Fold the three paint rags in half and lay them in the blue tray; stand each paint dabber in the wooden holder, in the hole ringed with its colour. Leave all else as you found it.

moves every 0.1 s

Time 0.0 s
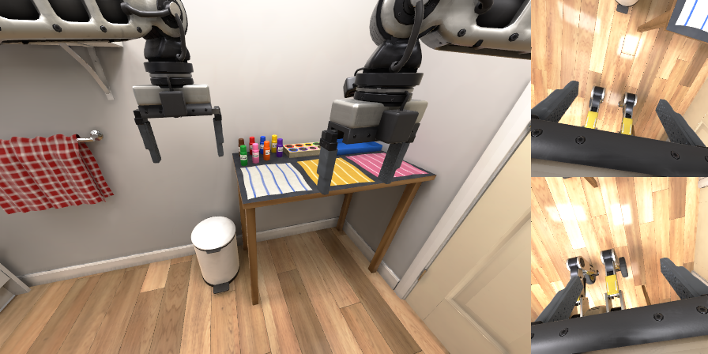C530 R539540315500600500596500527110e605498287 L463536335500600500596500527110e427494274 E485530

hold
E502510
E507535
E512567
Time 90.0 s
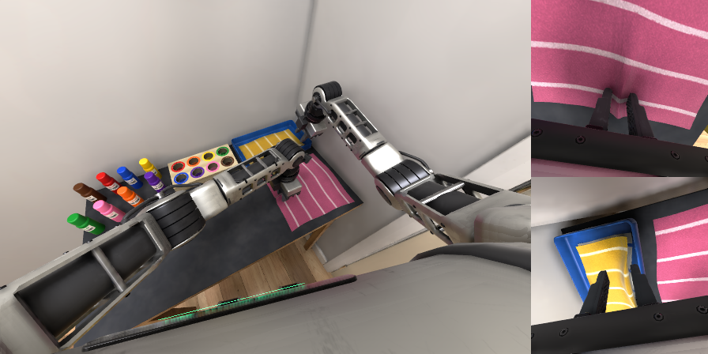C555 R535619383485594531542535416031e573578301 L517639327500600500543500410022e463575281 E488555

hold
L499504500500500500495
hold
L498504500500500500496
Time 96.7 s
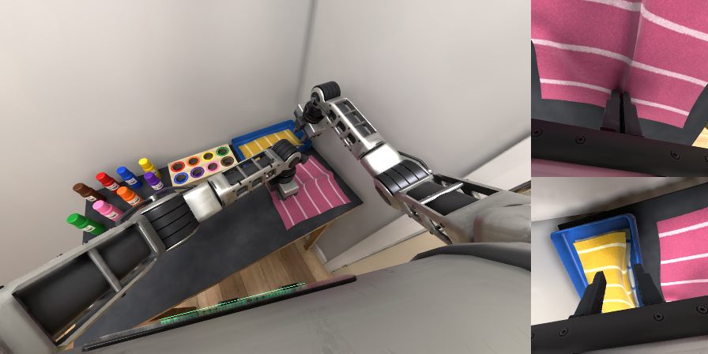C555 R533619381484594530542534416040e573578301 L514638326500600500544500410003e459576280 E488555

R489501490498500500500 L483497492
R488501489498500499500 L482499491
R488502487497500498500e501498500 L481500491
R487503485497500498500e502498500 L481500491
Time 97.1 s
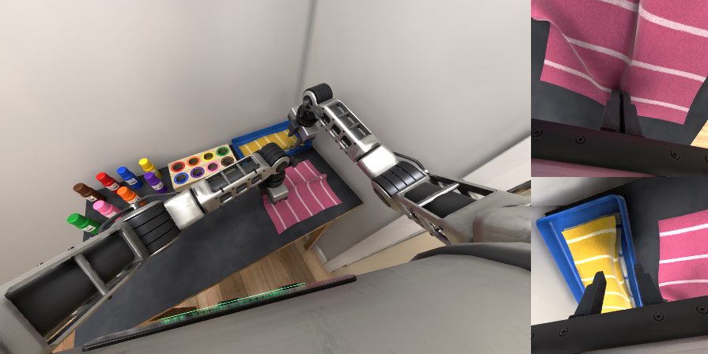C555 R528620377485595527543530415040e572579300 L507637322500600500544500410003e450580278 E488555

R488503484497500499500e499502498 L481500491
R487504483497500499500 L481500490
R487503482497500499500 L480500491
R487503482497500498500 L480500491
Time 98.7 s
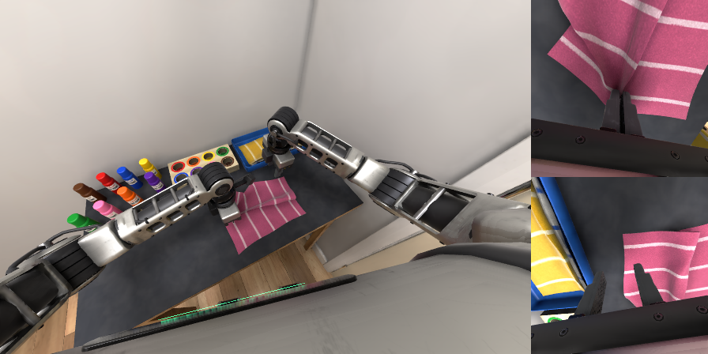C555 R509625345494599511544512411040e571581298 L474637306500600500544500410003e418585263 E488555

R491503480498500499500e498500500 L483501492
R492503480497500499500e500498502 L482500491
R492502481497500499500e499499502 L483500492
R492502480497500498500e499499502 L483500492
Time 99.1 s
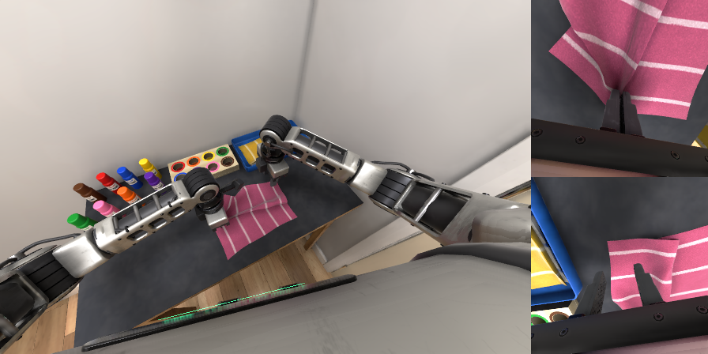C555 R505626336496600507544508411040e571581298 L466637303500600500544500410003e411584258 E488555

R492502480497500499500e499497503 L483500492
R493503480497500499500e499499501 L484500492
R494503479497500499500 L484500492
R494503478497500498500e497501500 L484500492
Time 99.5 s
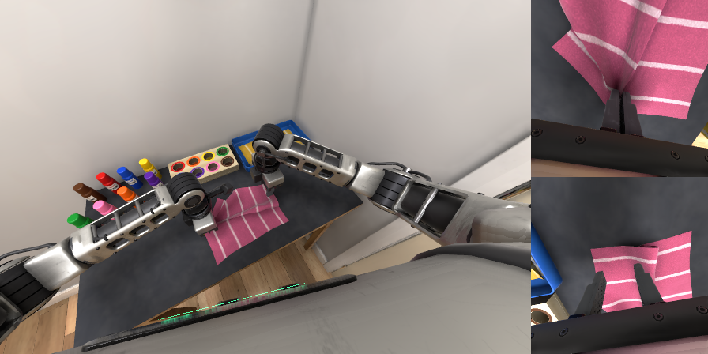C555 R502627327498600503544503410040e570581299 L459637299500600500544500410003e405582253 E488555

R494502479e498498503 L484500492
R494502482498500499500e498499501 L485501493
R496502486497501499500 L489500495
R497501490 L493500497
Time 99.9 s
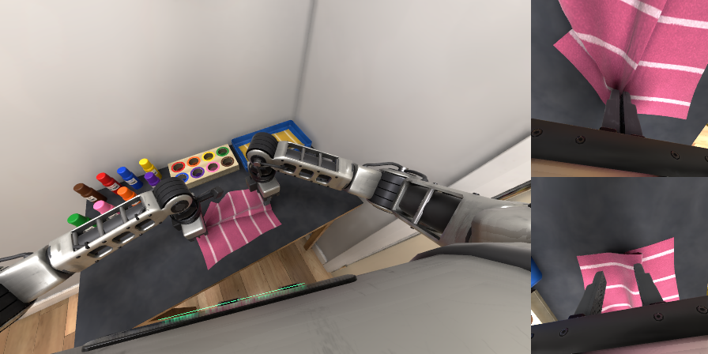C555 R500628320500600500544500410040e569581299 L454637297500600500544500410003e400580249 E488555

R499501495
hold
hold
hold
R498500503500500500496 L500500500
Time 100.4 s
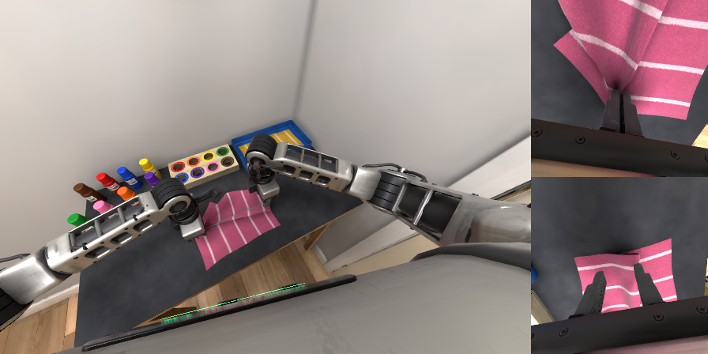C555 R500628319500600499544499410039e569581299 L453638296500600500544500410003e399580249 E488555

R496500505500500500488
R492501509500501500500
R490503512500502500490
R490505512501502500500
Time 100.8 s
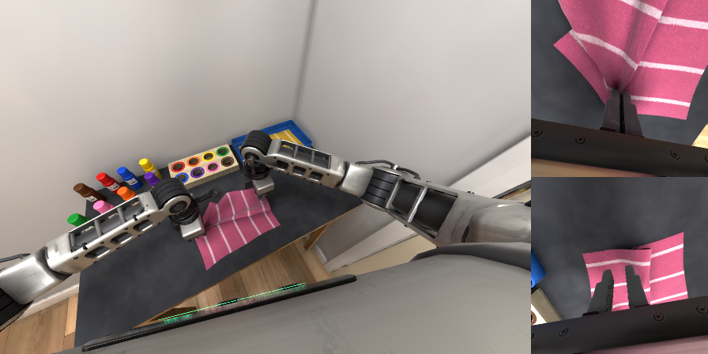C555 R496629323500600499542499409018e565581300 L453638296500600500544500410003e399580249 E488555

R492507511501502500496
R493508509
R494509507500501500500
R495512505500502500500
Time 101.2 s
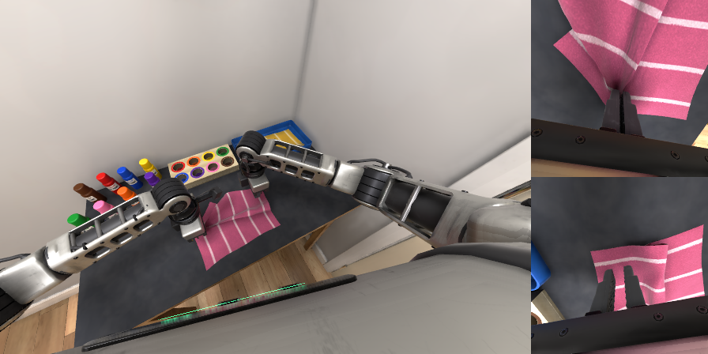C555 R493633327500600500540500408014e561581301 L453638296500600500544500410003e399580249 E488555

R497514504
R499512502
R499508501
hold
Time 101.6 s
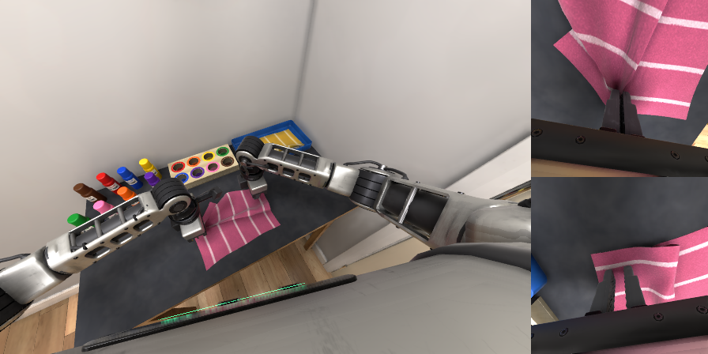C555 R493638328500600500539500408014e559581300 L453638296500600500544500410003e399580249 E488555

hold
hold
R500501500
R500502500
R500502499
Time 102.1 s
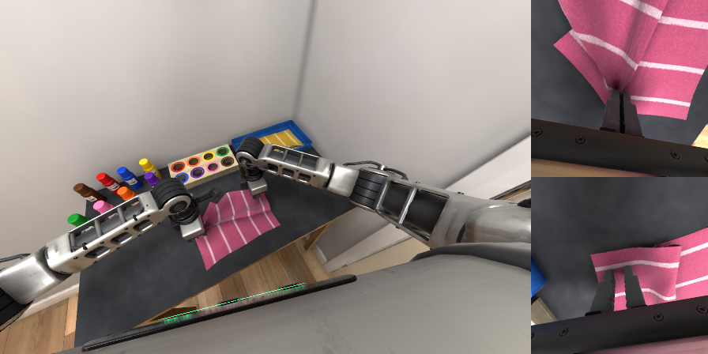C555 R493638328500600500539500408014e559581300 L453638296500600500544500410003e399580249 E488555

R500502499
R500502500
hold
hold
R500501500
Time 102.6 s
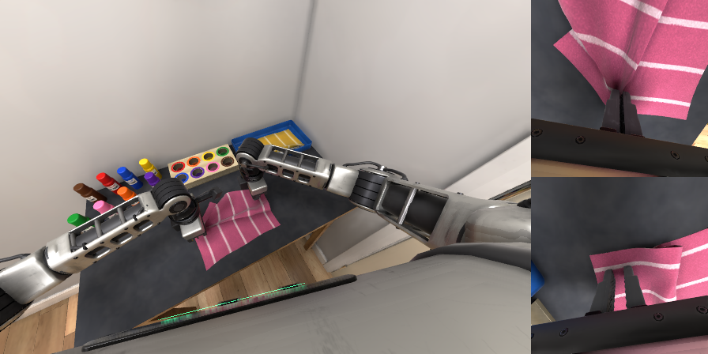C555 R493639327500600500539500408014e559582300 L453638296500600500544500410003e399580249 E488555

R499501501
R497501504500499500500
R495501506500497500500
R494501507500497500500
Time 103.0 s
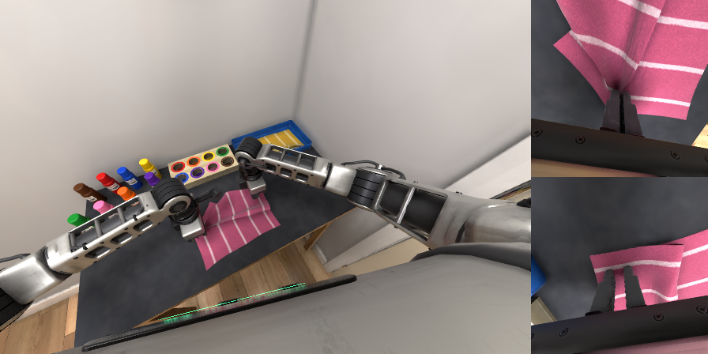C555 R492639329500600500541499409014e558581301 L453638296500600500544500410003e399580249 E488555

R494502507501497501500
R494502507501497501500
R494501507500497500500
R494501507500497500500
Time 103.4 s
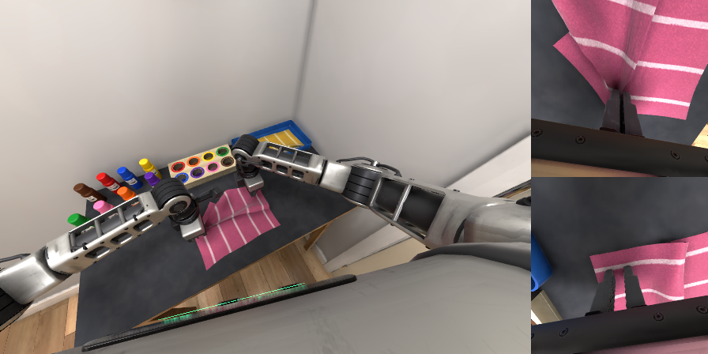C555 R489639331500600500545500411014e555580302 L453638296500600500544500410003e399580249 E488555

R494501507500497500500
R493501506500497500500
R493502506500497500500
R493502506500497501500
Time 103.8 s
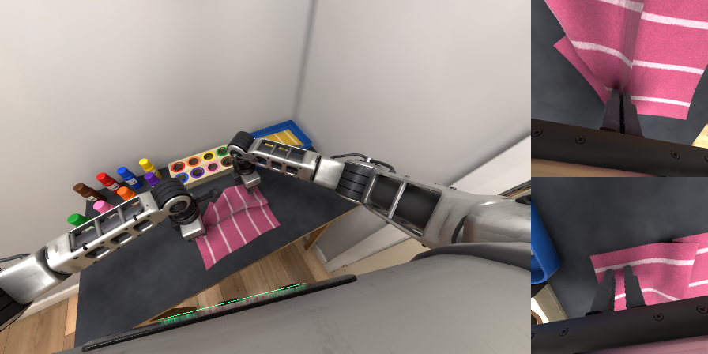C555 R487639334501600500549499413014e551578303 L453638296500600500544500410003e399580249 E488555

R493502506500497501500
R493502506500497500500
R493501506501497500500
R493502506501497500500
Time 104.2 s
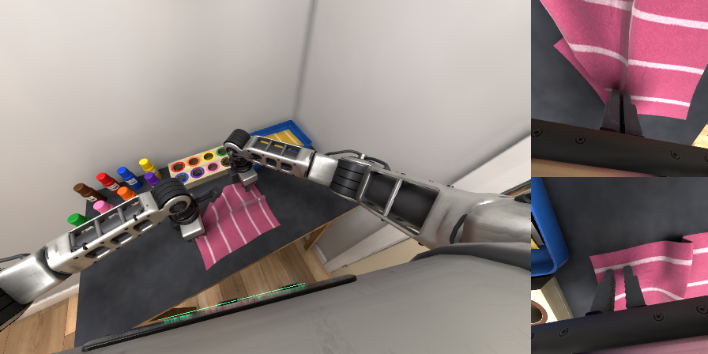C555 R484639336500600500553500415014e548577304 L453638296500600500544500410003e399580249 E488555

R493501505500497500500
R493501505500497501500
R493501505500497501500
R493501505500497500500
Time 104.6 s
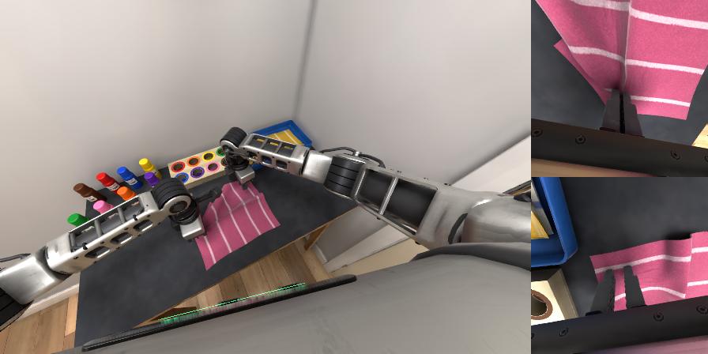C555 R481639338500600500556500417014e544575305 L453638296500600500544500410003e399580249 E488555

R494501504500497500500
hold
R499501501
hold
hold
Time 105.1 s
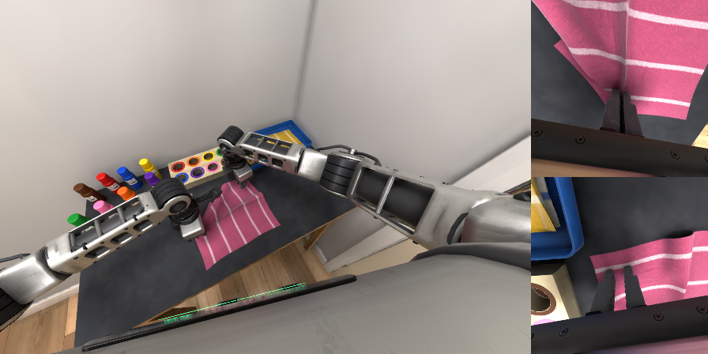C555 R480639339500600500558500419014e542574305 L453638296500600500544500410003e399580249 E488555

R500498500
R500494500500500500503
R501488499500501500500
R503485497500501500511
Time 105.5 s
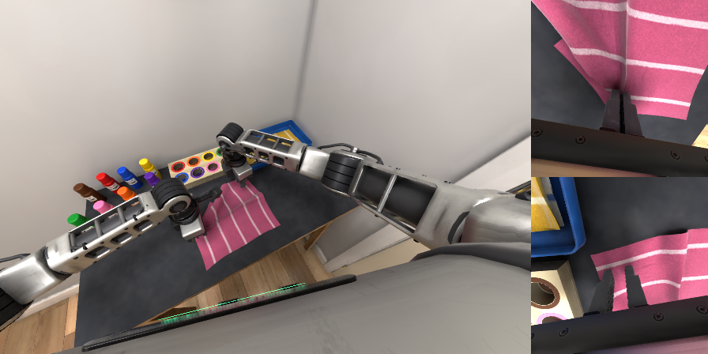C555 R480635339500600500558500418027e543574305 L453638296500600500544500410003e399580249 E488555

R509485493500501500500
R514487489500502500508
R517492486500503500500
R517496485
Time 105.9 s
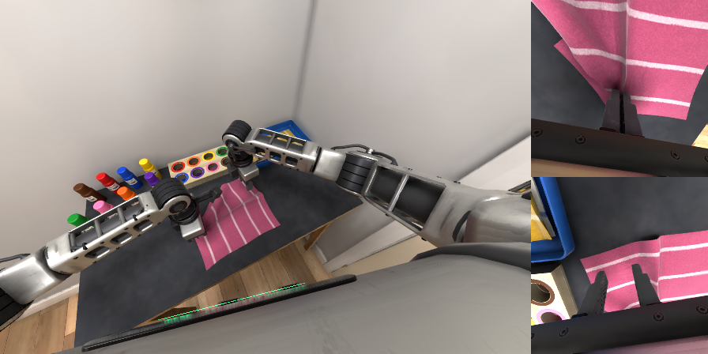C555 R486631334500600500555500417036e551575306 L453638296500600500544500410003e399580249 E488555

R517499483500501500500
R517501481
R515503482
R512505485e513508492
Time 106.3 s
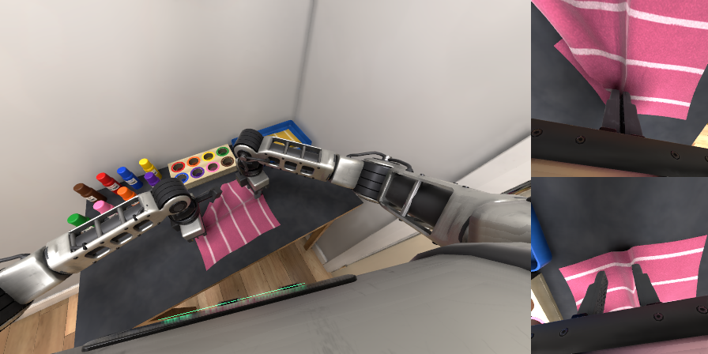C555 R493631326500600501555501417036e561578303 L453638296500600500544500410003e399580249 E488555

R507510491
R503514496
R501513499
R500510499
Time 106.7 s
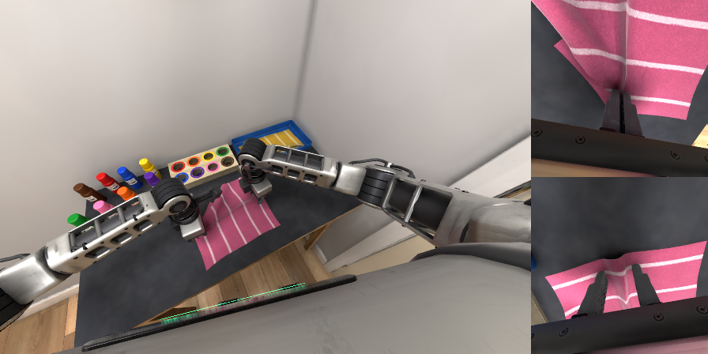C555 R494636324500600500555500417036e563580301 L453638296500600500544500410003e399580249 E488555

R499506500
R500502500
hold
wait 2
R500501500
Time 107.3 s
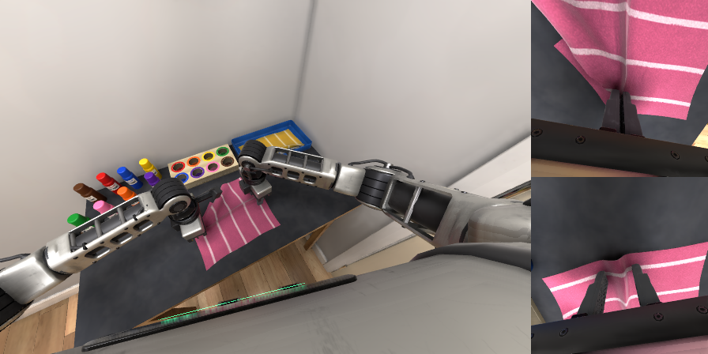C555 R494637324500600500555500417036e563581301 L453638296500600500544500410003e399580249 E488555

R500503500
R500504500
R500504500
R500504500
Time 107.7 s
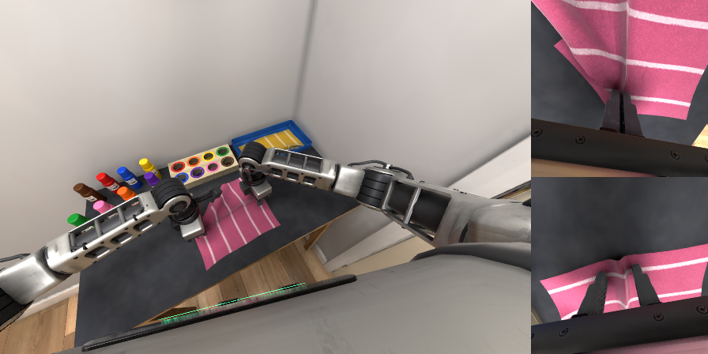C555 R494639324500600500555500417036e562581300 L453638296500600500544500410003e399580249 E488555

R500503500
R500503500
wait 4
R500502500500500500493 L500500500
hold
hold
R500502500500500500504
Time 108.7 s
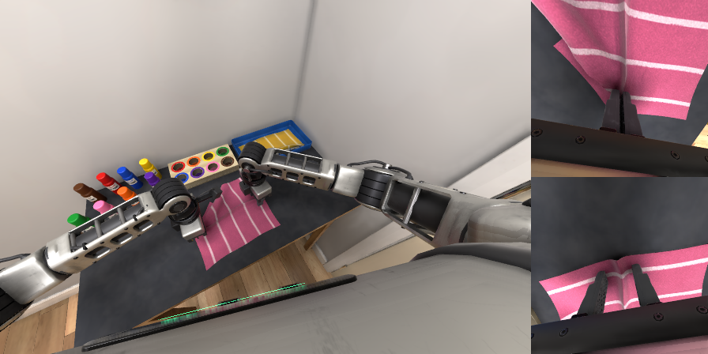C555 R494639324500600500555500417036e562581300 L453637296500600500544500410003e399580249 E488555

hold
R500503500
R500503500500500500494
hold
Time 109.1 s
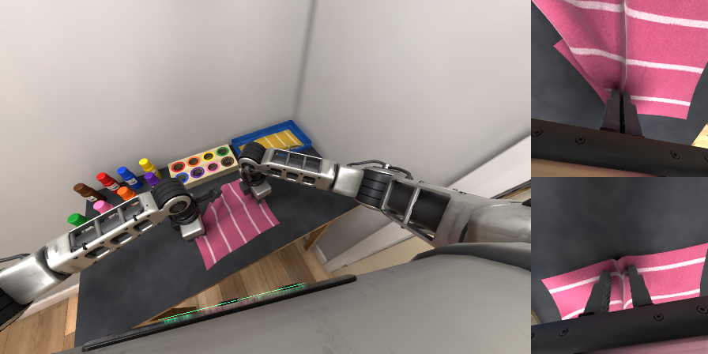C555 R494639324500600500555500417024e562581301 L453637296500600500544500410003e399580249 E488555

R500502500
hold
R500502500500500501495
hold
R500503500500500500494
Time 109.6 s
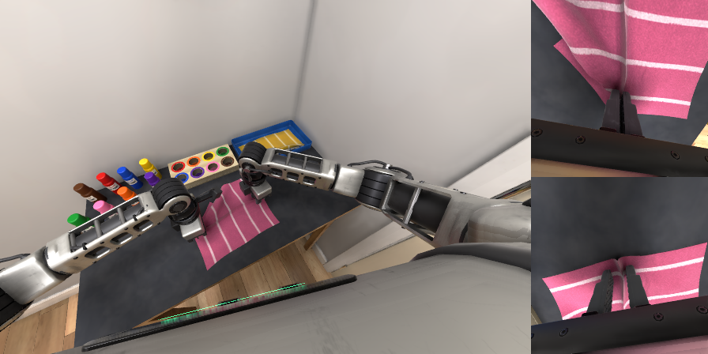C555 R494639324500600500555500417020e562581300 L453637296500600500544500410003e399580249 E488555

hold
R500502500500500500495
hold
R500503500500500500497
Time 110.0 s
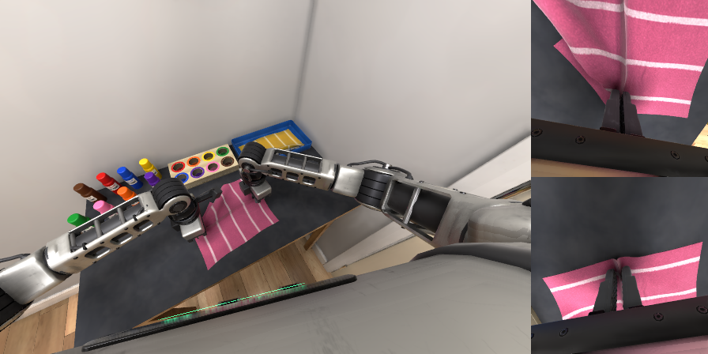C555 R494639324500600500555500417009e562581300 L453637296500600500544500410003e399580249 E488555

hold
hold
R500502500500500500495
hold
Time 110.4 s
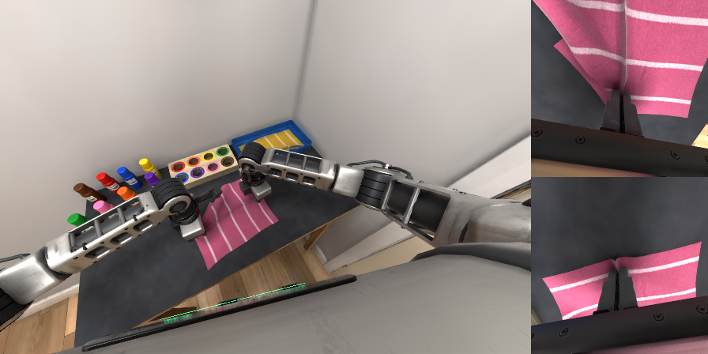C555 R494639324500600500555500416002e562581300 L453637296500600500544500410003e399580249 E488555

hold
R500503501
hold
hold
R500502500
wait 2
R500499500 L500497500500499500500
R500494500 L500493500
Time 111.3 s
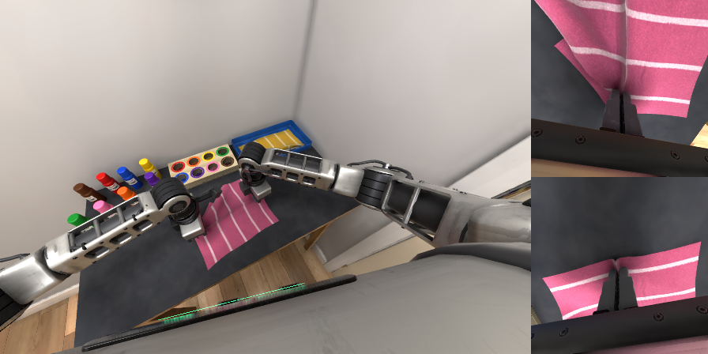C555 R494638324500600500555500417002e562581300 L453637296500600500545500411003e399580249 E488555

R500486500 L499487501500497500500
R501479499500501500500 L499481501500495500500
R501475499 L499478502500495500500
R501475500500501500500 L499477502500495500500
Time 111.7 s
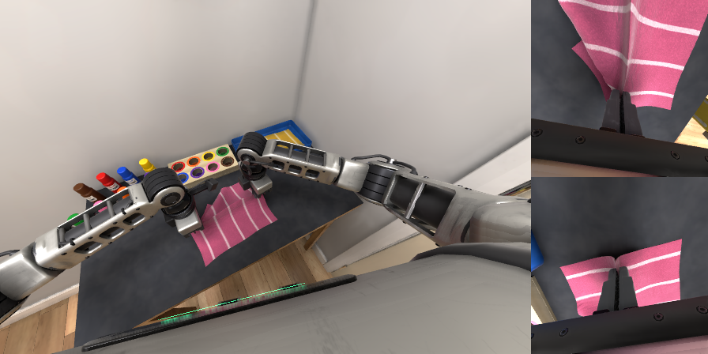C555 R494629324500600501554500416002e563579302 L453628297500600500550500414003e398578250 E488555

R500475501500501501500 L499477503
R500475501501501501500 L498477504501498501500
R500474503502502501500 L498476505503500502500
R500474505503502502500 L498474508504501502500
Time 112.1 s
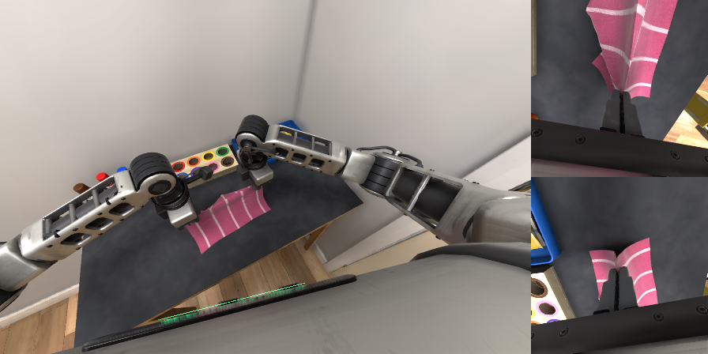C555 R494618325498600503552503415002e564576305 L452618299498600503552504415003e398576253 E488555

R500475506504502502500e506486510 L498474510503502502500e496486515
R500476507504502502500 L499476511503502502500e494481518
R499478509504502503500 L498479512504502503500e494479517
R499481510504502503500 L497481513504502503500e495481514
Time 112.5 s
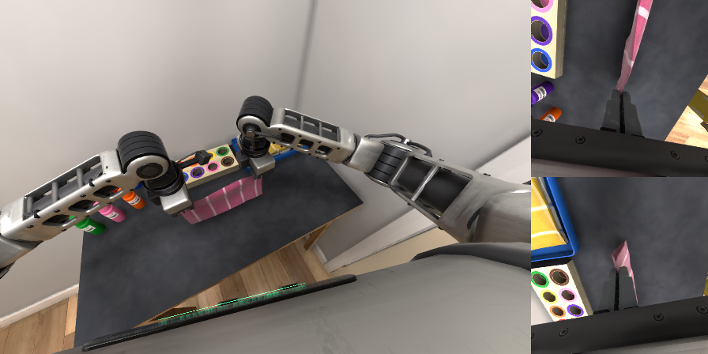C555 R494608328494599509549511414002e566571308 L452608304495599509549510413003e396569259 E488555

R498483513505502503500 L496482516505502502500e497485511
R497484516506502503500 L495483519506501502500
R495484520506501503500 L494485522507501502500
R494485523506501503500 L494486525507501502500
